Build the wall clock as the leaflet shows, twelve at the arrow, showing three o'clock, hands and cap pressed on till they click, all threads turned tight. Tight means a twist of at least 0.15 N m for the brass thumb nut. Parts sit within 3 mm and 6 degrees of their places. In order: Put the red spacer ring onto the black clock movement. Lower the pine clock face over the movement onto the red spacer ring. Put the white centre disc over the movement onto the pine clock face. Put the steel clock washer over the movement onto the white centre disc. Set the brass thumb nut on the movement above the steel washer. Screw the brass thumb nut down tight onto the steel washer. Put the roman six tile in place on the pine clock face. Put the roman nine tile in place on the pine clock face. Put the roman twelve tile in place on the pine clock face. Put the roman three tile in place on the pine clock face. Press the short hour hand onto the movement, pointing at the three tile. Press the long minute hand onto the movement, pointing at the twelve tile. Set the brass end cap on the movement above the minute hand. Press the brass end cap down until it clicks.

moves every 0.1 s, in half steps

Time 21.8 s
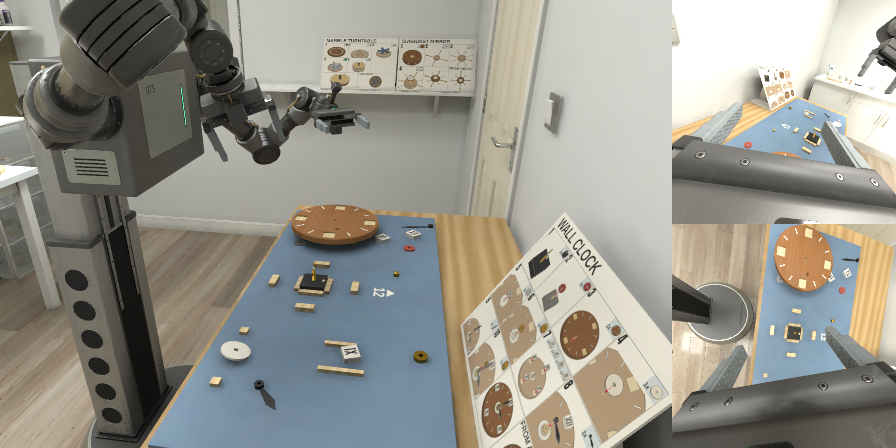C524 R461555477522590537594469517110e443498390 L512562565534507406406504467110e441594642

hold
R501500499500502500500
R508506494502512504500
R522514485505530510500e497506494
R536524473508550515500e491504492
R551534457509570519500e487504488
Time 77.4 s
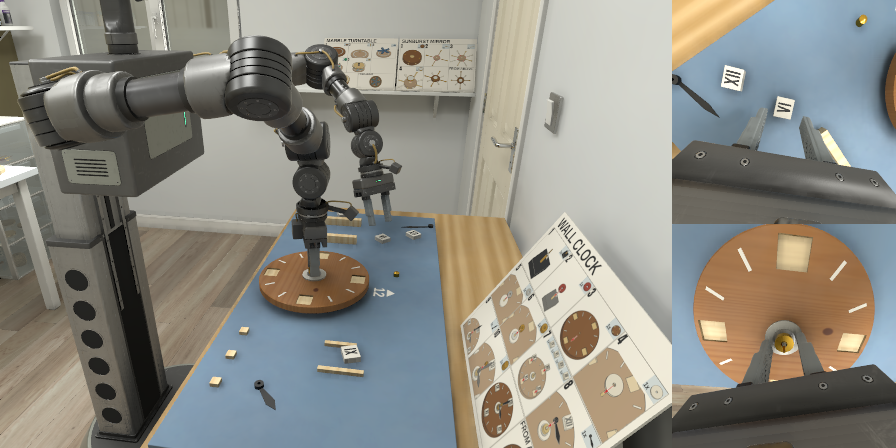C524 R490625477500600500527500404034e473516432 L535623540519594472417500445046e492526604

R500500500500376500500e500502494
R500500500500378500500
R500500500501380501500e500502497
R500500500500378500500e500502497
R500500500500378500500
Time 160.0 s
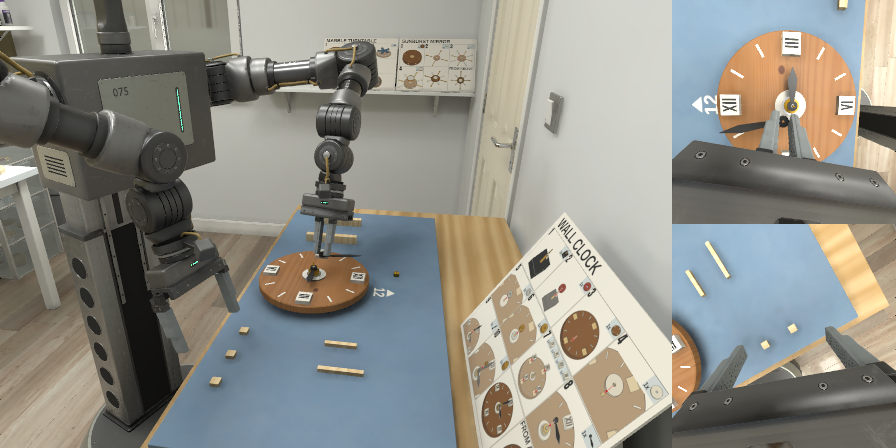C524 R451611404529594484452500412110e399512375 L495616480487594468407500537014e517521555

L469496474500534500500
L477496481500524500500
L487498491500512500500
hold
hold
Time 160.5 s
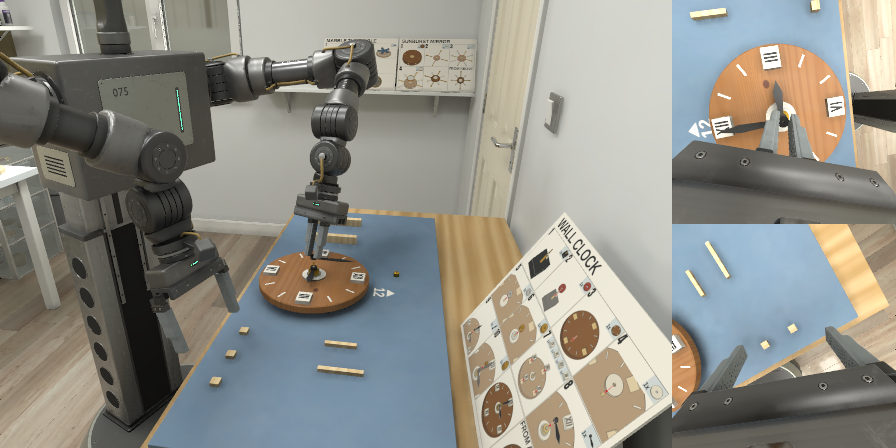C524 R451611404529594484452500412110e399512375 L490615475482594471415500553014e516520549

L501506501500500500500
L500512500
L500516500
L500514500
hold
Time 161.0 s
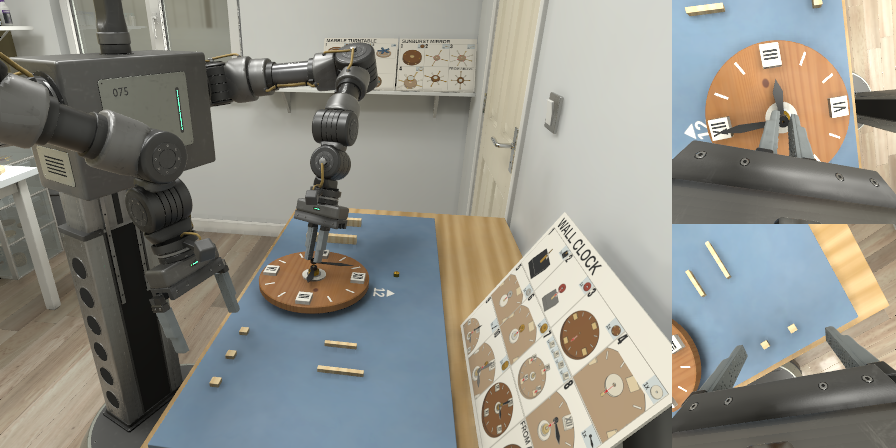C524 R451611404529594484452500412110e399512375 L490618475482594471415500553014e516522548

hold
hold
L500506500
L500514500
L500518500
L500516500
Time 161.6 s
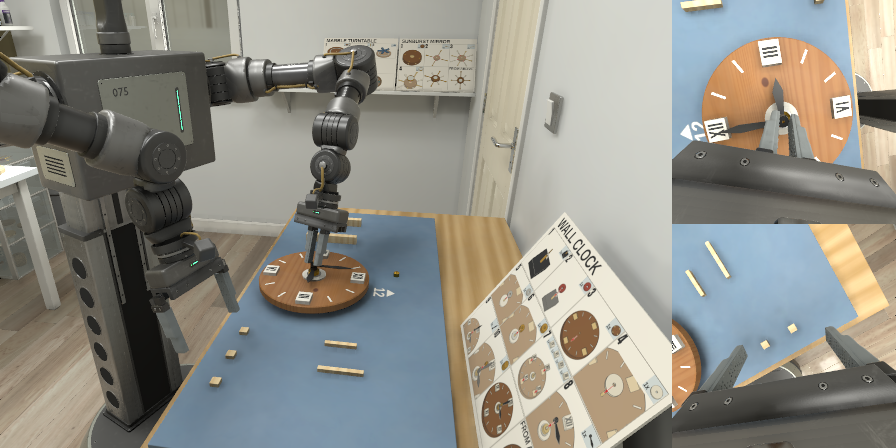C524 R451611404529594484452500412110e399512375 L490620475482594471415500553014e516524548

L501514501
L501520501
L501526501
L501530501
L501528501
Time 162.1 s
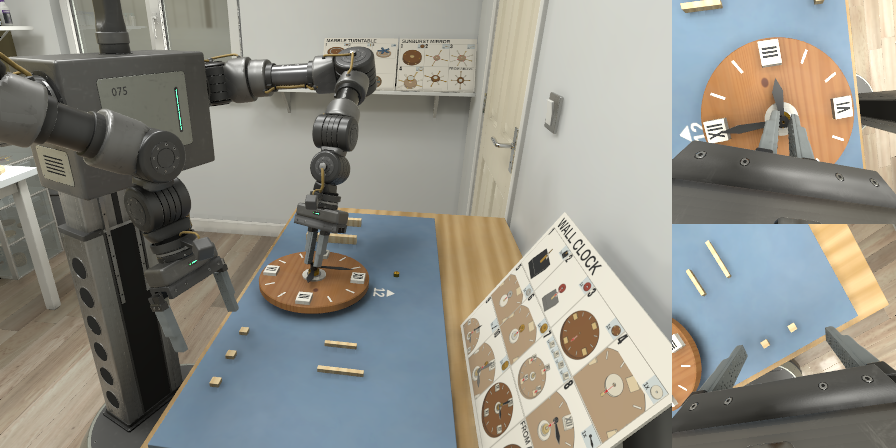C524 R451611404529594484452500412110e399512375 L490621475482594470415500553014e516525548

hold
hold
L501518501
L501510501
L501502501
L501496501
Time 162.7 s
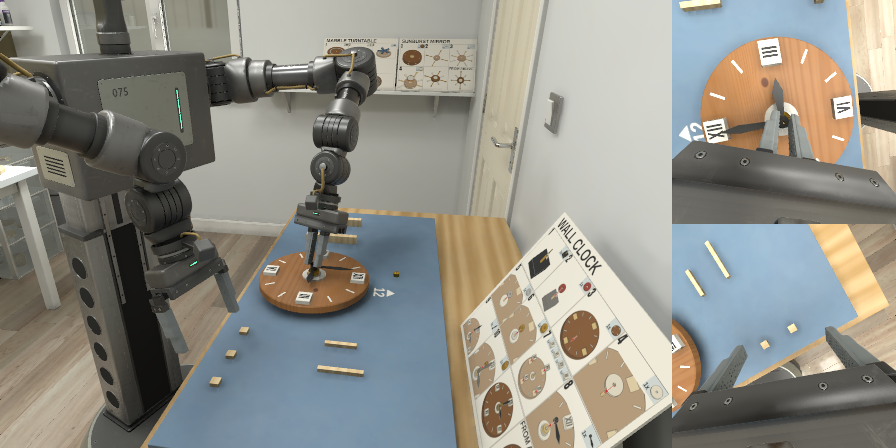C524 R451611404529594484452500412110e399512375 L490621475481594471415500553014e516525548

L501494501
hold
hold
L500498500
L500500500500500500513
hold
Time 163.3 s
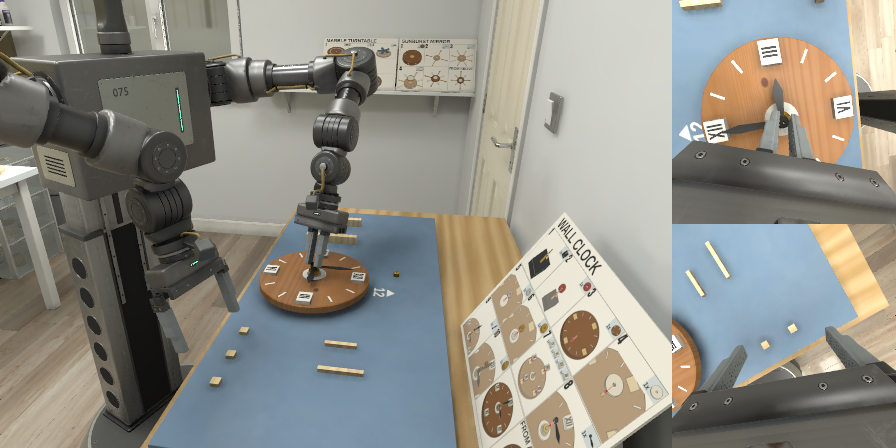C524 R451611404529594484452500412110e399512375 L490621475481594471415500553019e516525548

hold
hold
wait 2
L499486501
L503472503500496500503
L519470506500484500500
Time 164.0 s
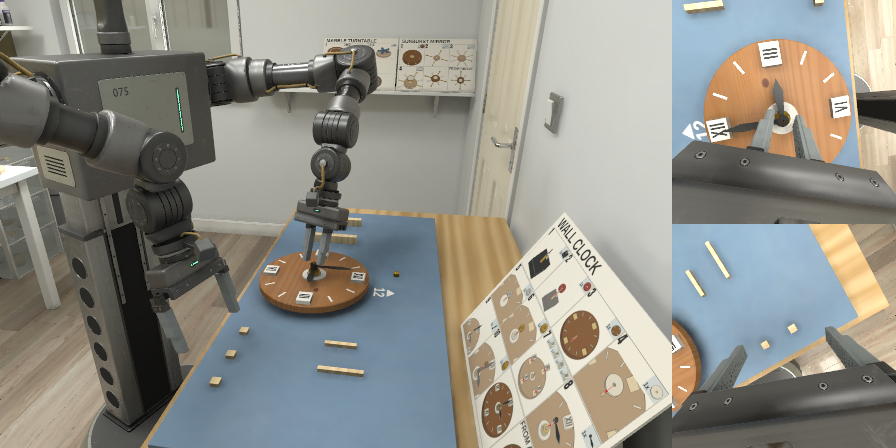C524 R452611404529594484452500412110e399512375 L490619476481594471415500553027e516523549

L533484512500470500500
L543496513500462500500e502494524
L546504512500460500500
L546508512500460500500
L544510514500460500500
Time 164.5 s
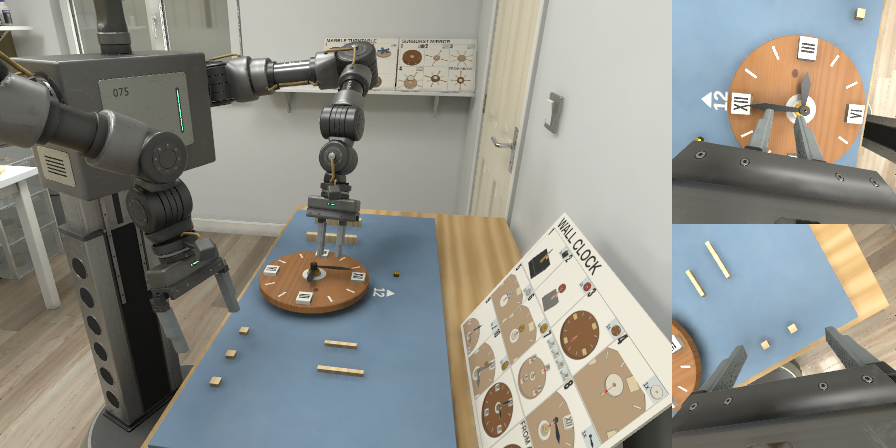C524 R451611404529594484452500412110e399512375 L500617478491594467403500525030e517522555

L544508514500460500500
L546508515501460499500
L544508514501460499500
L543510515500462500500
L543510515500462500500
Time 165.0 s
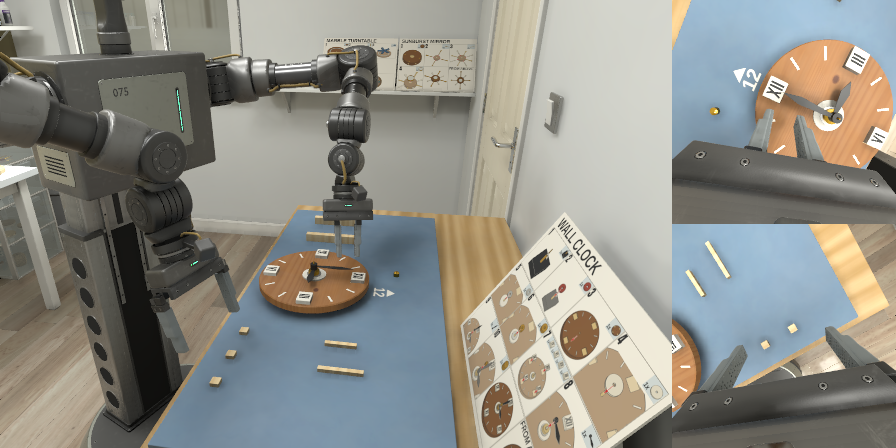C524 R451611404529594484452500412110e399512375 L511619482503594466400500491030e518524559

L546508515499460499500
L544508514499460499500
L544508517500460500500
L544508517501460499500e500502497
L544508517501460499500e500500494
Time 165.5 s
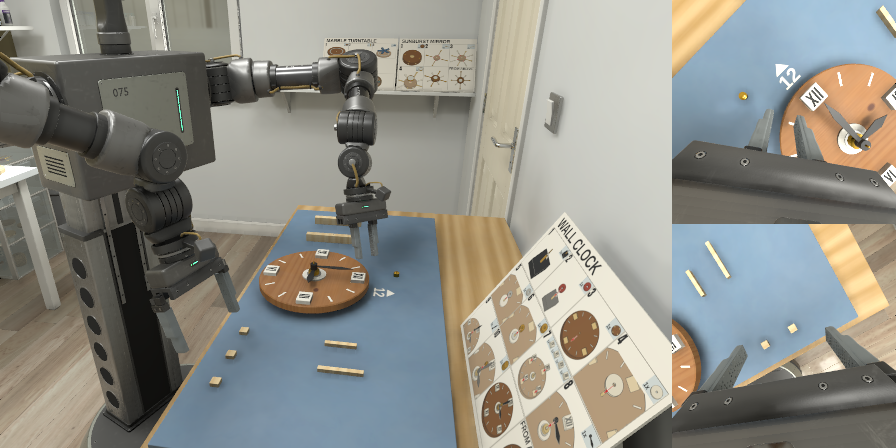C524 R451611404529594484452500412110e399512375 L522621486514594469409500458030e518526562

L543508515500460500500
L544510517500460500500
L543510518500460500500
L542508517500462500500
L534506513500470500500
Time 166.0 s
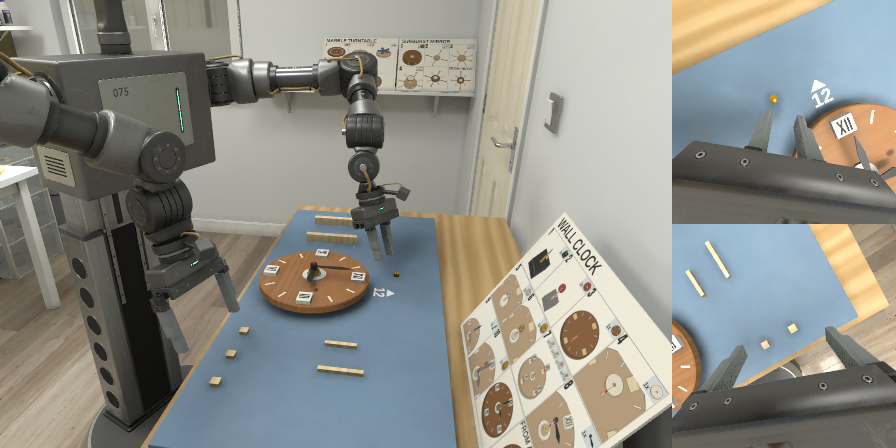C524 R451611404529594484452500412110e399512375 L533623490524594475428500430030e518528561

L524504509501478499500
L513502504501488499500
hold
hold
hold
L503510497
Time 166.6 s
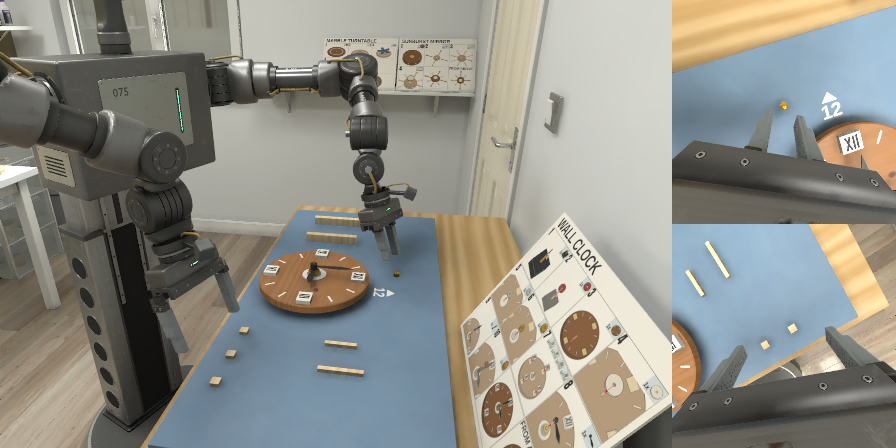C524 R451611404529594484452500412110e399512375 L536624491526594479436500423030e518529560

L505522494
L510532493
L511532491
L510528493
L507524496
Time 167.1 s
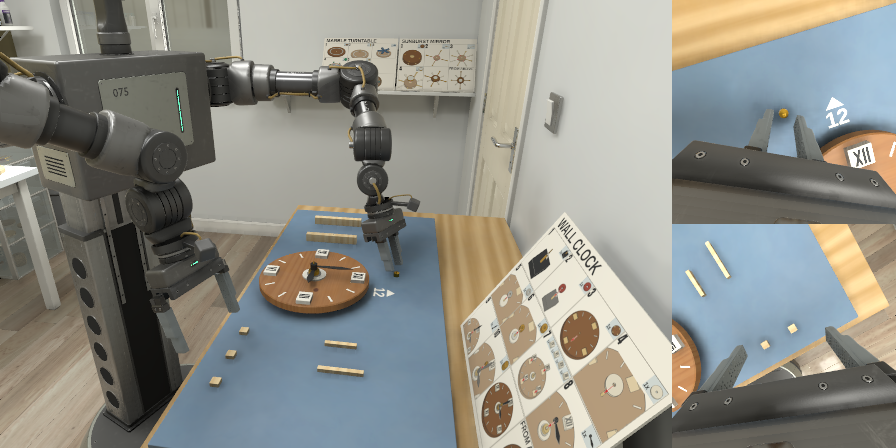C524 R451611404529594484452500412110e399512375 L539631489526594479436500423030e518534557

L506518497
L503516497
L503510497
hold
hold
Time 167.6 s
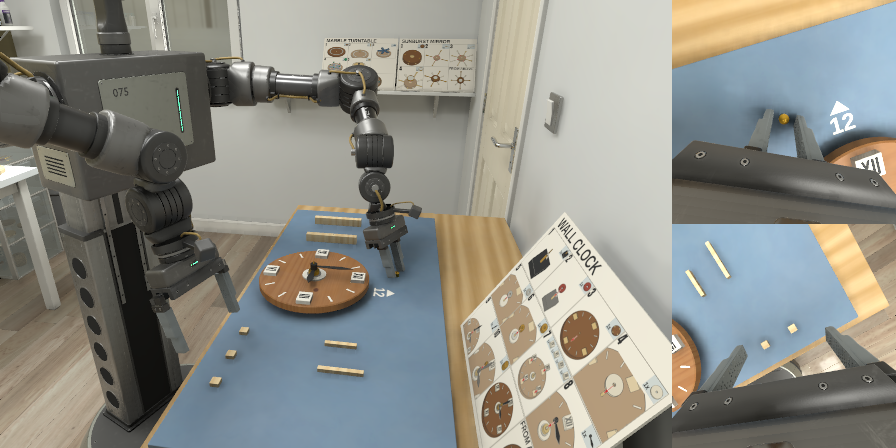C524 R451611404529594484452500412110e399512375 L540634488526594478436500423030e518536556

L499498501499500501470
hold
hold
hold
hold
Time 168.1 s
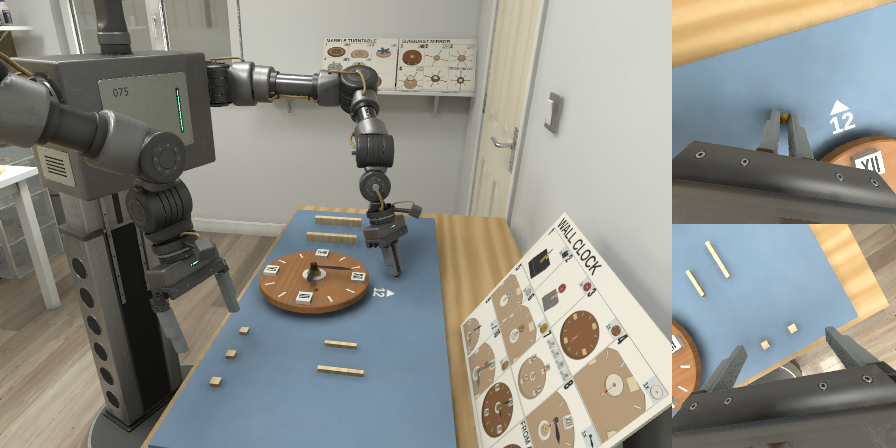C524 R451611404529594484452500412110e399512375 L539634489526594478436500423013e518536556

hold
hold
L500500500
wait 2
L499484499
L496468499
L480446495e500458500
L457438490
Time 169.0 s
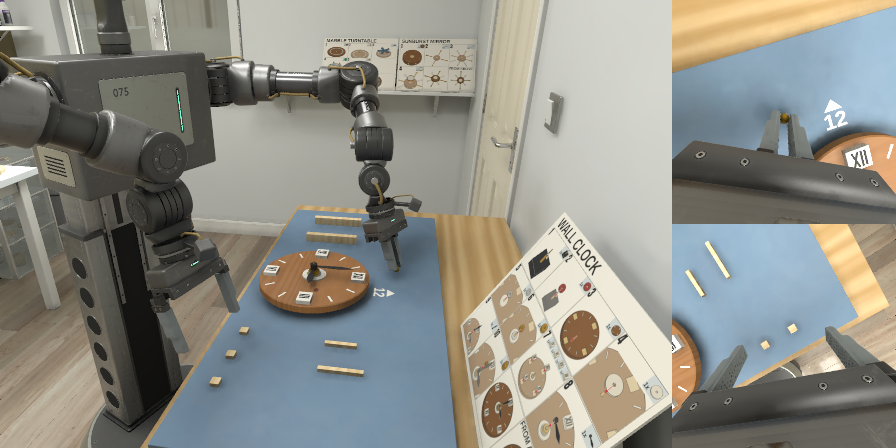C524 R452611404529595484452500412110e399512375 L538628488526594478436499423013e518532557

L429448483
L406466475
L390478471
L390482471
L387482472e483478427
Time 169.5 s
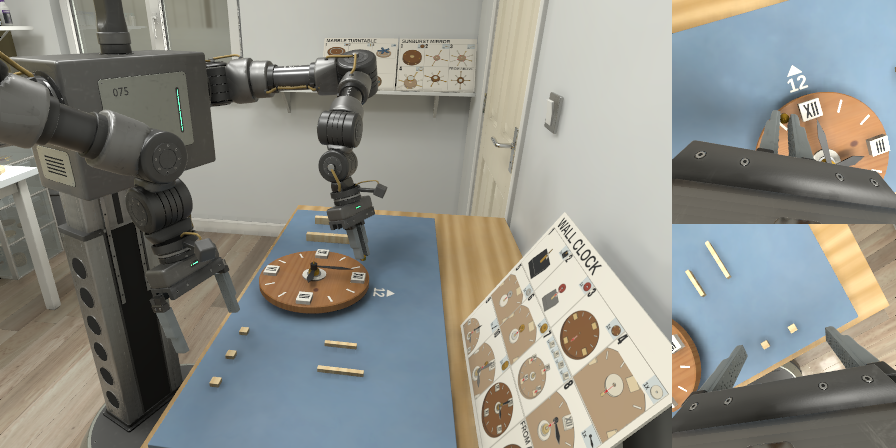C524 R451611404529595484452500412110e399512375 L516619483526594478436500423013e517526549

L389482473
L400484475
L414486478
L437492485
L457494490
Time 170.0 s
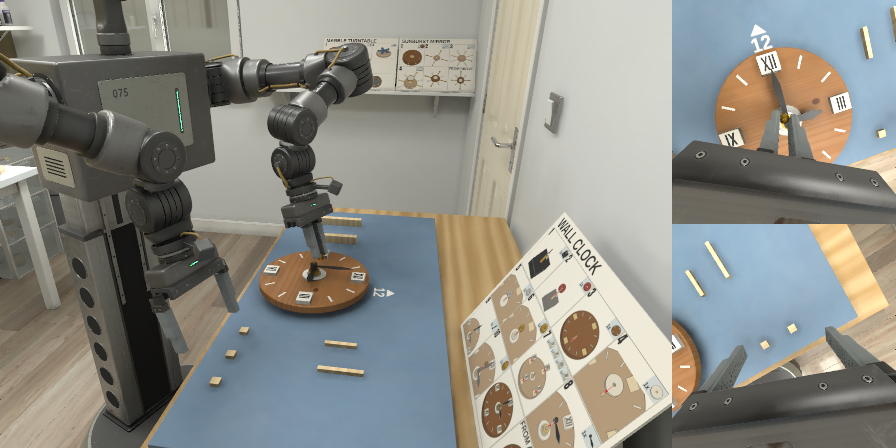C524 R451611404529594484452500412110e399512375 L493616477526594478436500423013e511521531

L480496495
L493498499
hold
hold
L501506501
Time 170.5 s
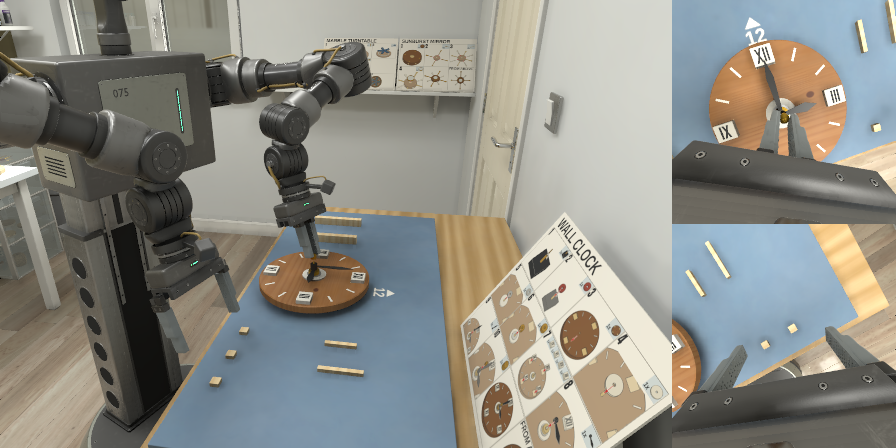C524 R451611404529594484452500412110e399512375 L490615476526594478436500423013e510521529

L501512501
L500516503
L500514500
L500508500
L500504500501500499500
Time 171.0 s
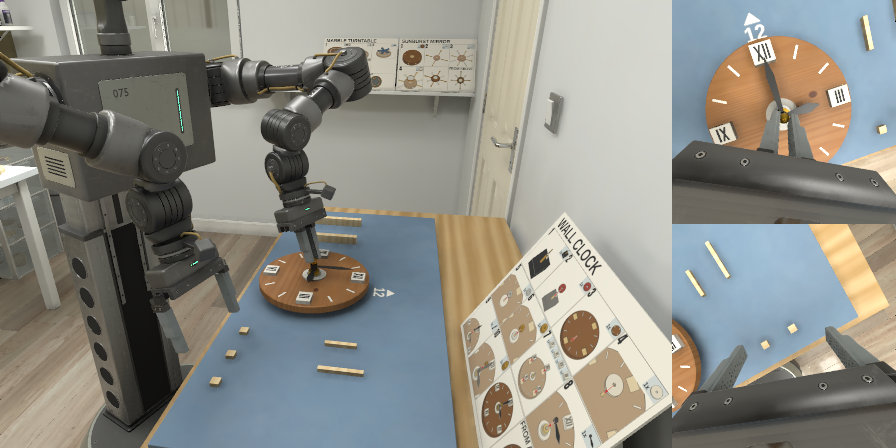C524 R451611404529594484452500412110e399512375 L491618477526594478436500423013e510523529

hold
hold
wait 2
L500502500500500500511
hold
hold
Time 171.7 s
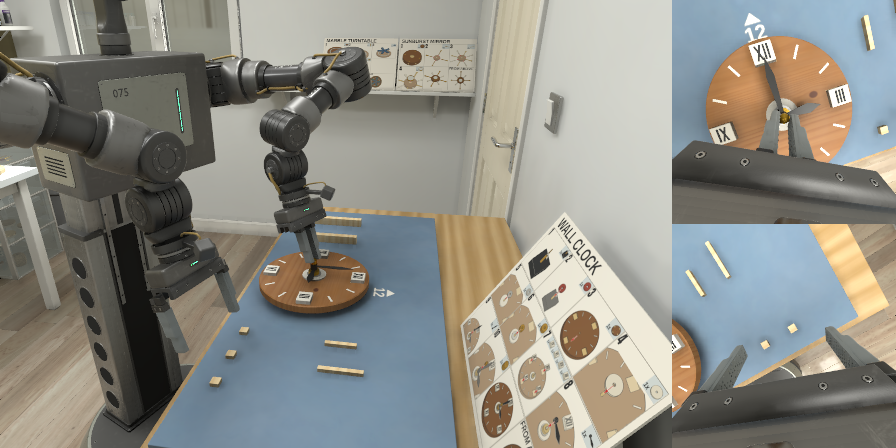C524 R451611404529594484452500412110e399512375 L491618477527594479436501423013e510524528

hold
hold
L499498501503500506500
L499496501509500511500
L500494500515500519500
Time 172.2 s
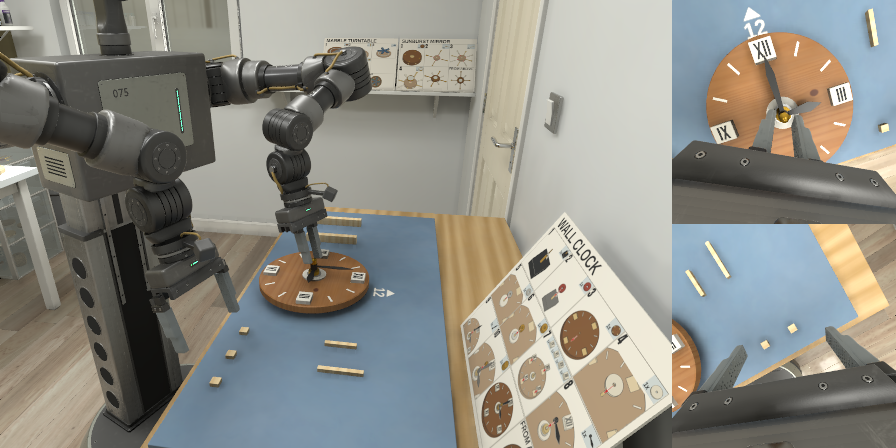C524 R451611404529594484452500412110e399512375 L490618477522596482436500423024e510523529

L501492499519500523500
L501492499522500526500
L500490500521500525500
L500492500516500521500
L500494500510500515500
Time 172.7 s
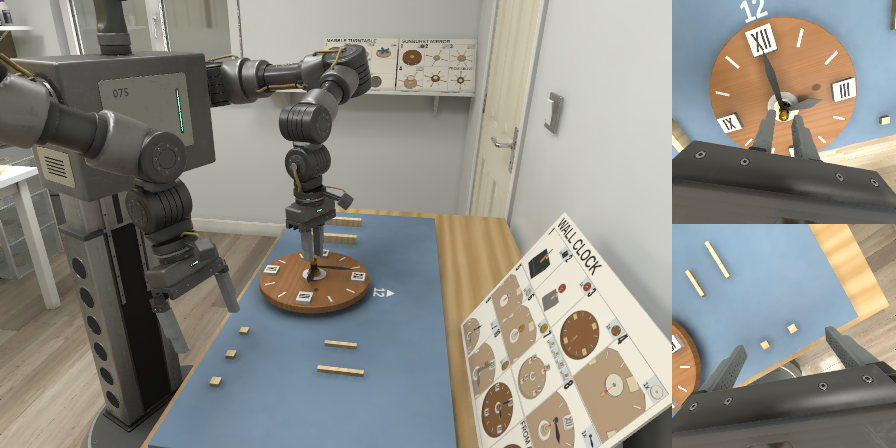C524 R451611404529594484452500412110e399512375 L491616476502600498436500423024e510522529

L499496501506500508500
L499498501
hold
L500500500500500500476
hold
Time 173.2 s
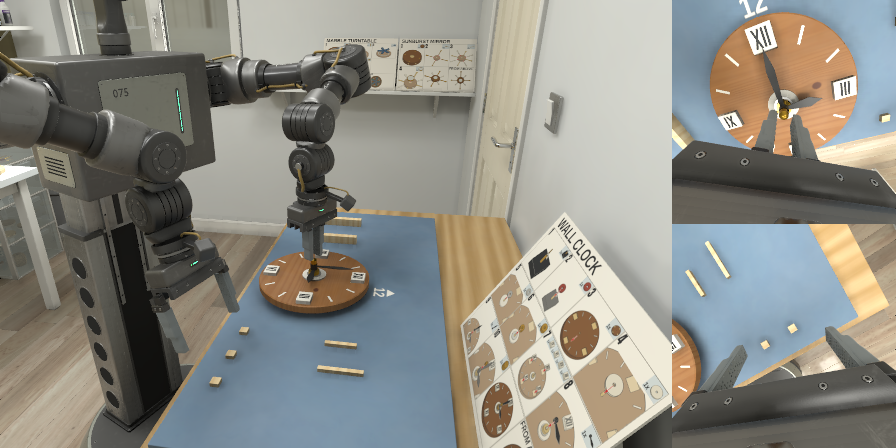C524 R451611404529594484452500412110e399512375 L490616477500600500436500423013e510522529

hold
hold
L500502500
L500508500
L500514500
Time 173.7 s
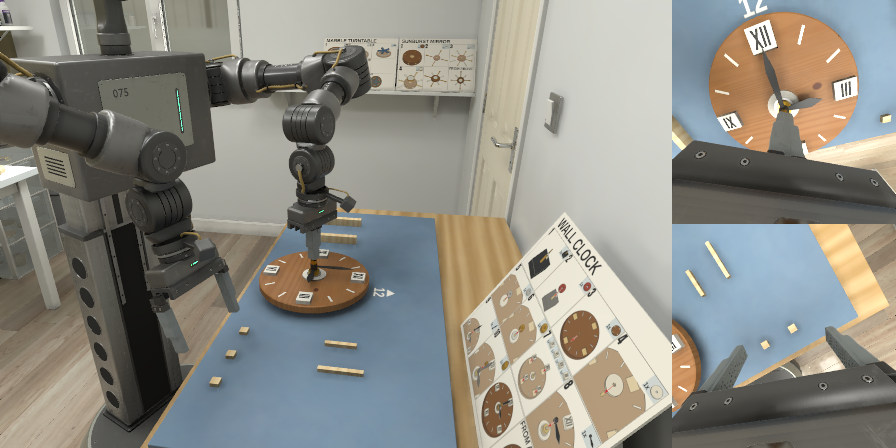C524 R451611404529594484452500412110e399512375 L490617477500600500436500423000e510522528

L500516500
L500520500
L500526500
L501530501
hold
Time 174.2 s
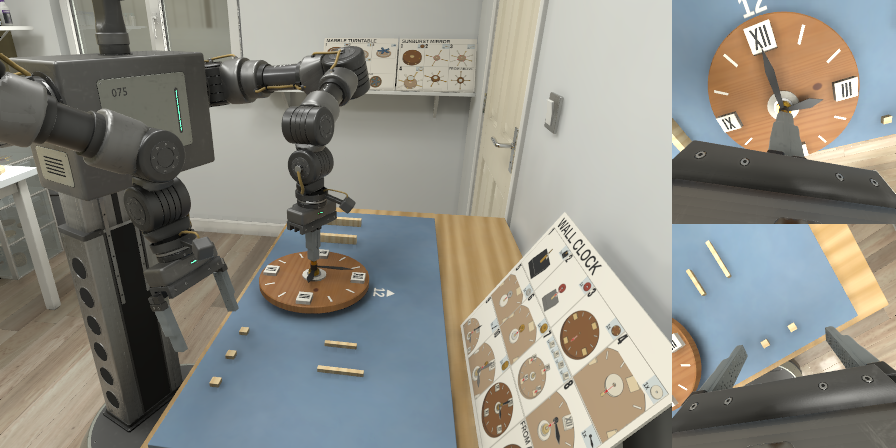C524 R451611404529594484452500412110e399512375 L490617477501600499436500423000e510523528

L501530501501500501500
L501522501
L501512501e497500494
L501504501
L501498501500500500524
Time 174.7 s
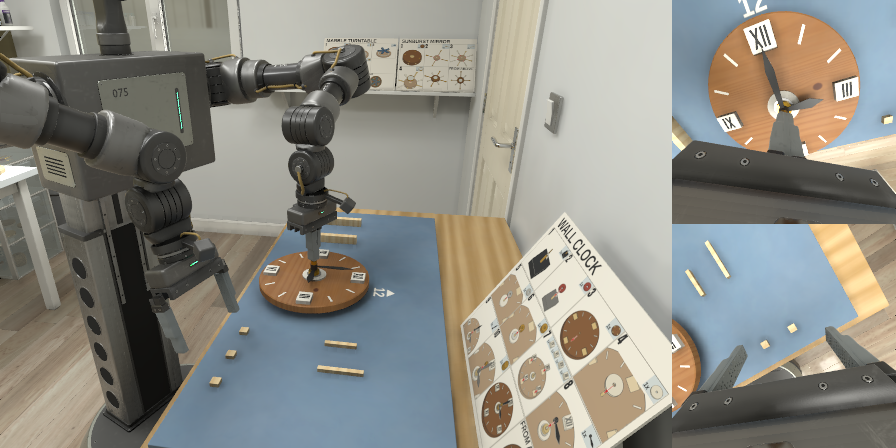C524 R451611404529594484452500412110e399512375 L490617477500600500436500423000e510522528

L500496500
L500496500500500500500
hold
hold
hold
L500502500
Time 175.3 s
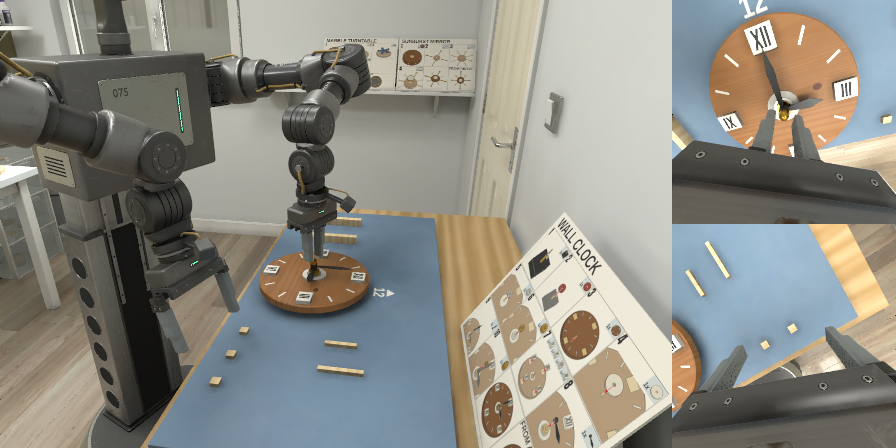C524 R451611404529594484452500412110e399512375 L491617476500600500436500423024e510522528

L499506501
L499510501
L500512500
L500512500
L500508500
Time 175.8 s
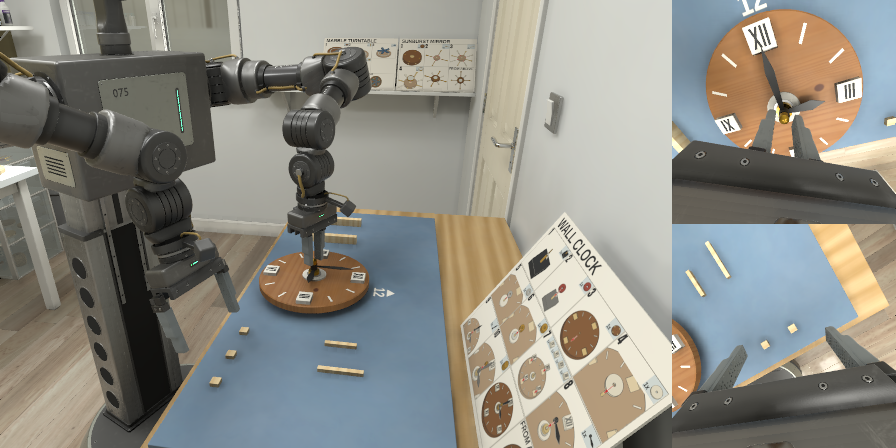C524 R451611404529594484452500412110e399512375 L491619477500600500436500423024e510523528

hold
hold
L500500500500500500476
hold
hold
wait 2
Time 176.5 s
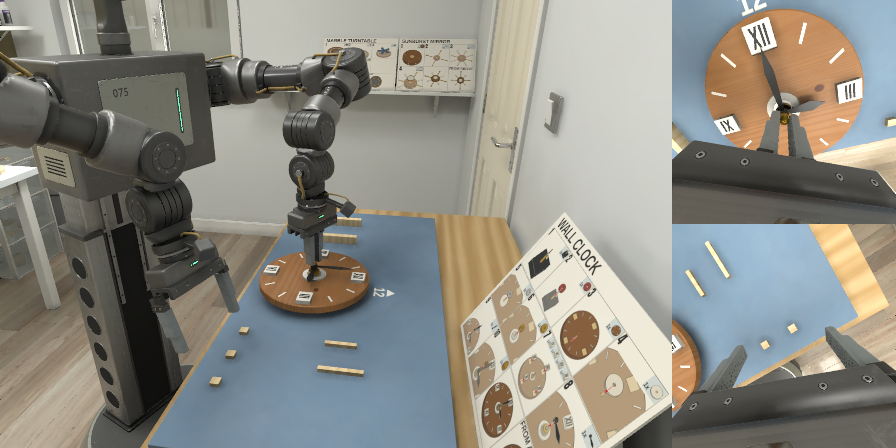C524 R451611404529594484452500412110e399512375 L491619477500600500436501423013e510524527

hold
hold
L500498500
L500496500
hold
hold
hold
L499500501500500500512
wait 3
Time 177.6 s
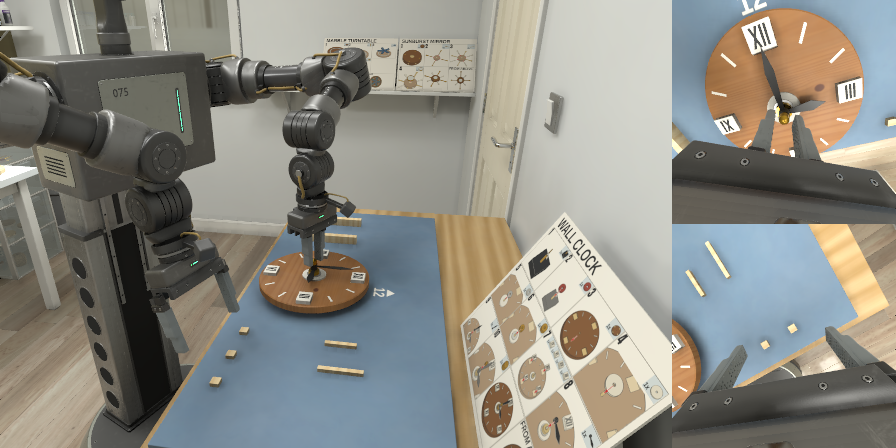C524 R451611404529594484452500412110e399512375 L490619477500600500436501423025e510524527

L500500500
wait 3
L500486500
L503472506499498499540
L519464526496496496540
L539466550493492490540
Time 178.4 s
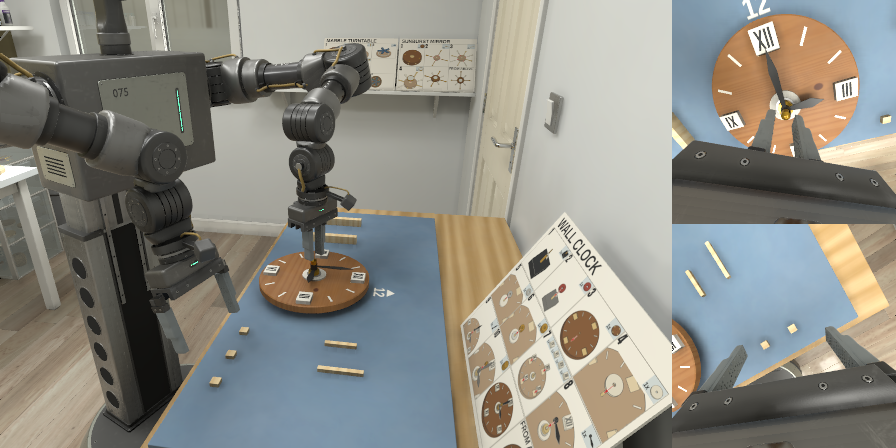C524 R451611404529594485452500412110e399512375 L491616477501600500436500423025e511521530

L556476572491488486540
L565482583488486483540
L570488589488486483540e521486610
L570488589488486483540
L571486588489486482500
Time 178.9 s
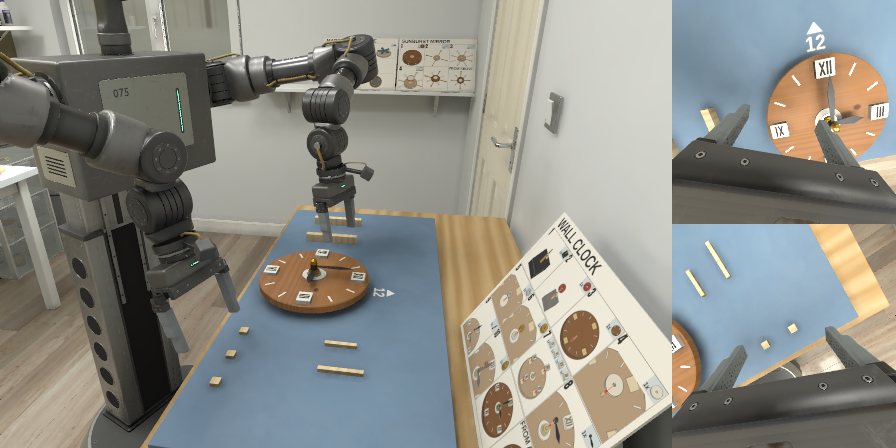C524 R452611404529594485452500412110e399512375 L506611495513599491445500417092e516517555

L568486585489486482500
L564490581489486482500
L552496567492488485500
L534510545495492490500
L516518521
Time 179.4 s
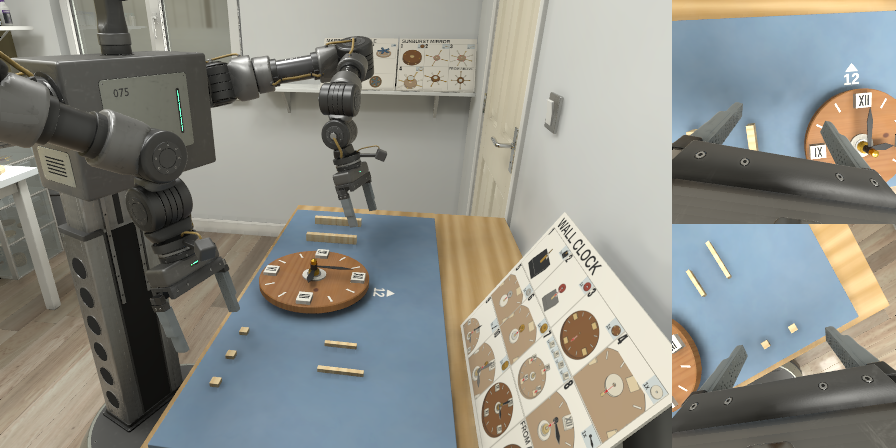C524 R451611404529594484452500412110e399512375 L521609515529595485455500411110e516519579

L504516504
L501506499
hold
hold
hold
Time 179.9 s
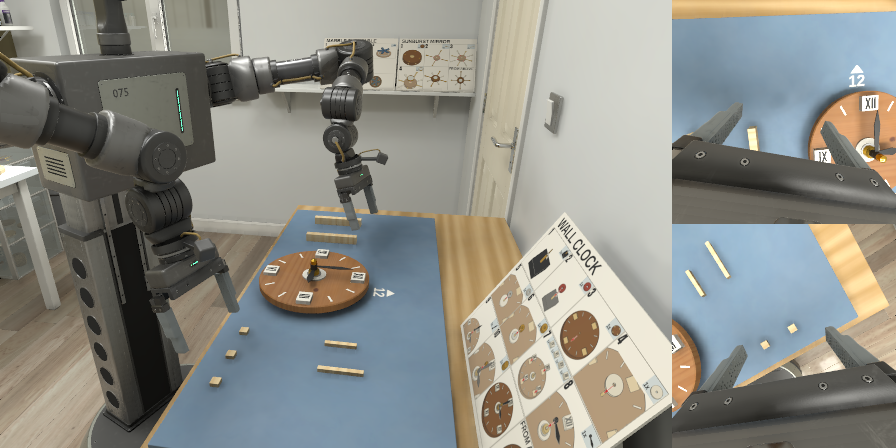C524 R451611404529594484452500412110e399512375 L522611516529595485455500411110e516520579

hold
hold
hold
hold
hold
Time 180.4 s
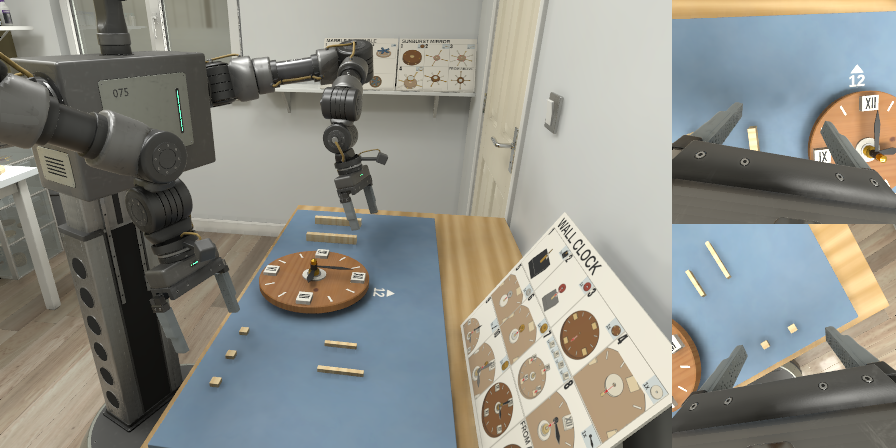C524 R451611404529594484452500412110e399512375 L522611516529595485455500411110e516520579

hold
hold
hold
hold
hold
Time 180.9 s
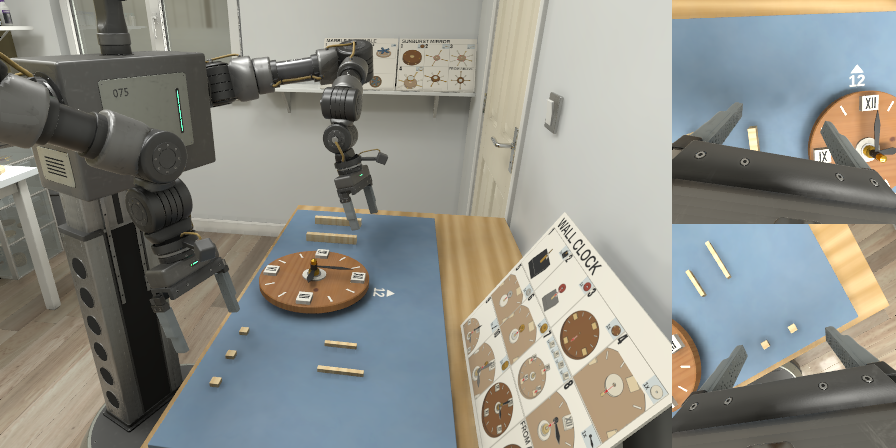C524 R451611404529594484452500412110e399512375 L522611516529595485455500411110e516520579

done
